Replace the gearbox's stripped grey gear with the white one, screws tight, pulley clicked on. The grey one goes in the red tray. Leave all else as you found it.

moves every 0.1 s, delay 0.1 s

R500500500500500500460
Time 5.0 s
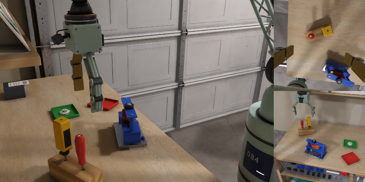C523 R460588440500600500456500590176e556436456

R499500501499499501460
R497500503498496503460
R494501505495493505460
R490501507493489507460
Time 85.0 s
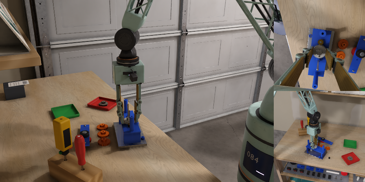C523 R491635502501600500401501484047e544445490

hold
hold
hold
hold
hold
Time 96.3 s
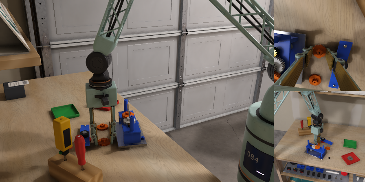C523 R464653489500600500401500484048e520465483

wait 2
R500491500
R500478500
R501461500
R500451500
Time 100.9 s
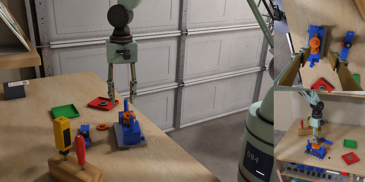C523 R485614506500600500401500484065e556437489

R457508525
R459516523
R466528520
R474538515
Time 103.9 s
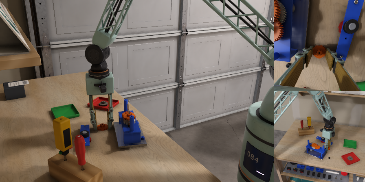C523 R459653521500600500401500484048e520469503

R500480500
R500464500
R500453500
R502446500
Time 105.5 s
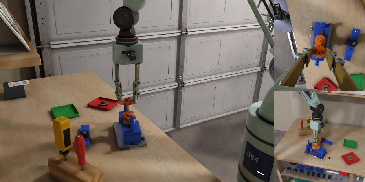C523 R490616511500600500401500484048e558436492

hold
hold
R500502500
R500505499
R500506499
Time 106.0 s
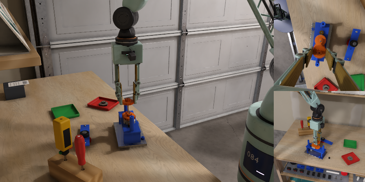C523 R490617510500600500401500484048e557437492

R500505500
R500503500
hold
hold
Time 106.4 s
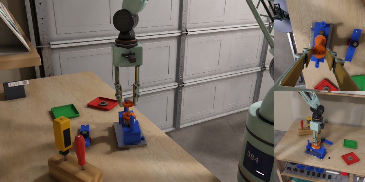C523 R490618510500600500401500484048e556438492

R500505500
R500511500
R500517500
R500518500
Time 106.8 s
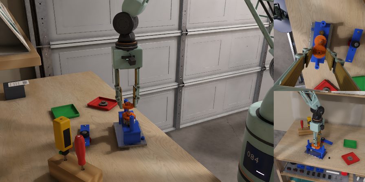C523 R490622510500600500401500484048e554439493

R500514500
R500510500500500500517
hold
hold
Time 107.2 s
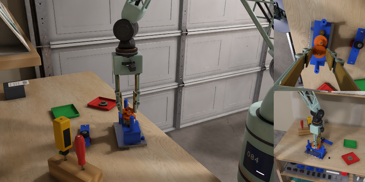C523 R490627510500600500401500484048e549442494

hold
hold
hold
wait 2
R500491500
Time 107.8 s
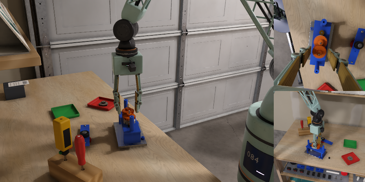C523 R490627510500600500401500484065e549442494

R500481501
R499470506
R497468515
R494477530
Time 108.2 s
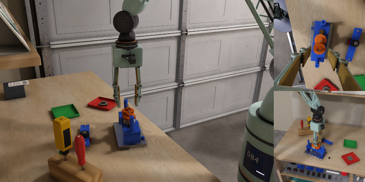C523 R490618512500600500401500484065e555438493

R492491543
R490504551
R491511551500500500468
R491524545
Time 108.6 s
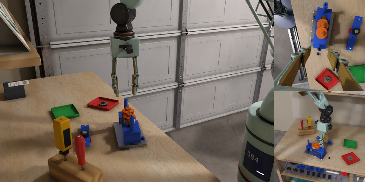C523 R487615531500600499401500484065e557439502

R493536536
R495546523
R498548511503500501500
R500540504
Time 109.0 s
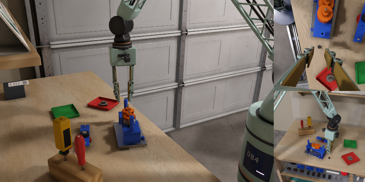C523 R484631544501600498401501484034e547449515

R500526500
R500512500
R500504500
hold
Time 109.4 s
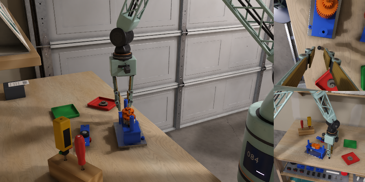C523 R484640544500600500401500484033e540455518

hold
R500507499
R500515498
R499524499
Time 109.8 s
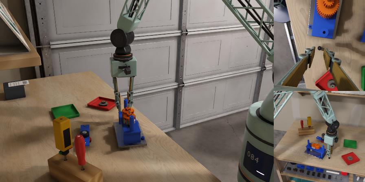C523 R484642544500600500401500483033e540456518

R500527500
R500523500
R500515499
R500506500
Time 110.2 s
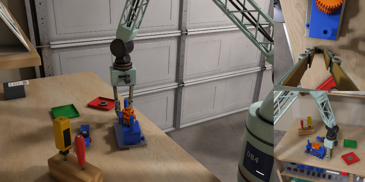C523 R484653544500600500401500483033e533463521

hold
hold
R500501500500500500490
R500501500500500500490
R500501500500500500490
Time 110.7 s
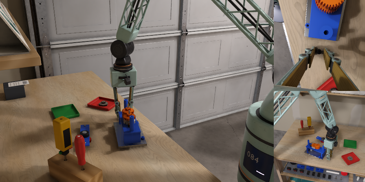C523 R484653544500600500401500484033e533463521

R500501500500500500469
hold
hold
hold
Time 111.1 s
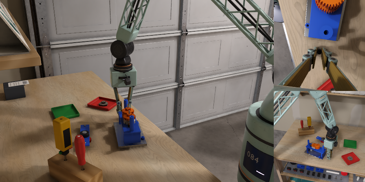C523 R484653544500600500401500483017e532464521

hold
R500491500
R500479500
R501462500
R500451500
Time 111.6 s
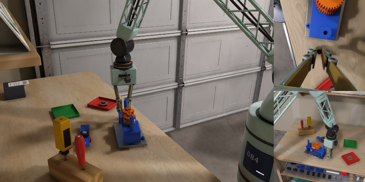C523 R484649544500600500401500484016e535461520

R501445498
R501446493
R503452482
R505459470
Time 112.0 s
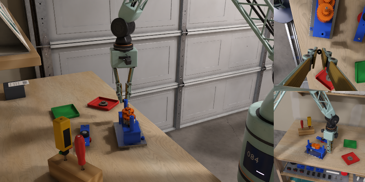C523 R485627543499600500401499484016e549447512

R508473457
R510485449
R510495448
R509499452
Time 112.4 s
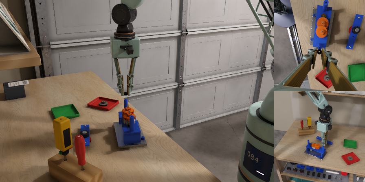C523 R487614526499600502401499484016e558437499

R506506467
R503510482
R501509494
hold
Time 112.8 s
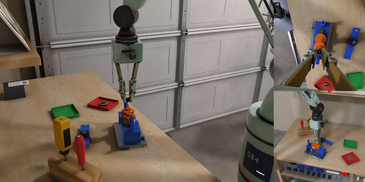C523 R490616511500600502401500483016e558436491

hold
hold
R500503499
R500505498
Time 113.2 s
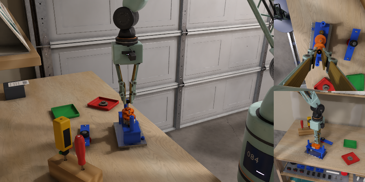C523 R490616511500600500401500484016e557437492

R499506499
R500505500
R500504500
hold
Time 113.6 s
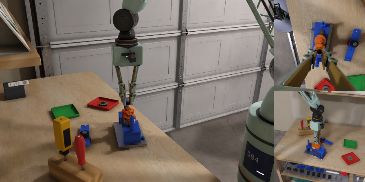C523 R490618510500600500401500483016e556437492

hold
R499504500
R500508500
R500510500
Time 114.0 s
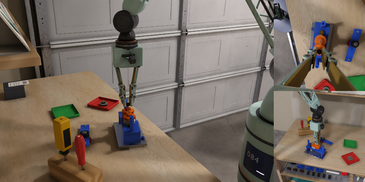C523 R490619510500600500401500483016e555438493

R500508500500500500517
hold
hold
R500501500
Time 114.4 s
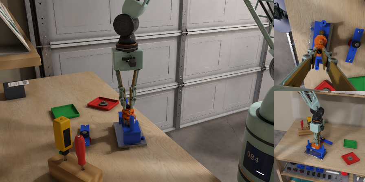C523 R490622510500600500401500484018e553439493

hold
hold
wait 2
R499492500
R497484499
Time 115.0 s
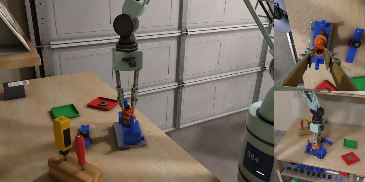C523 R490622510500600500401500484034e553440493

R490478495
R478479491
R466488487
R457497483
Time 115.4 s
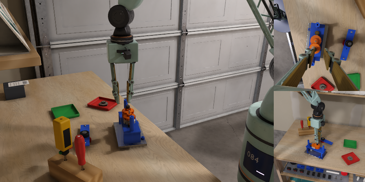C523 R483613508500600500401500484034e556437491

R452501481
R453501481
R453503481
R454509481500500501524
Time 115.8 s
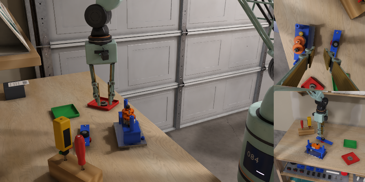C523 R463613500501600500401501484034e545444487

R458519484
R464529486
R475538490499500503500
R486542494
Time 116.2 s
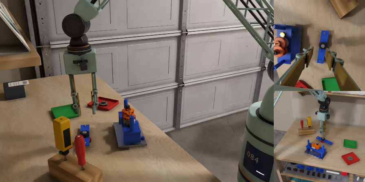C523 R447621495503600501401503484047e530455483

R493535498
R498524499
R501510500
hold
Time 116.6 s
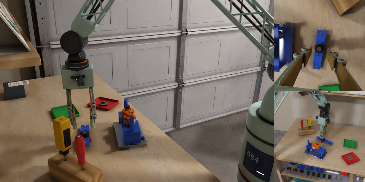C523 R443635493501600500401501484058e522464484

R500500500
hold
R500502500
R501507500
